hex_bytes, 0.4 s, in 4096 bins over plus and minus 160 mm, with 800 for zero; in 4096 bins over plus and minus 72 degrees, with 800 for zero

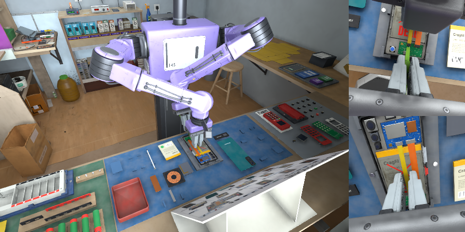R 94 588 553, 0 100 0, -91 0 -41, 12. L 61 571 629, 19 88 -44, -92 0 -40, 10. Base. Camera 618, 0 62 78, 100 0 0

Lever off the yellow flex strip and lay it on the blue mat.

800800800800800800DFA83F805814800800800FFF800800800
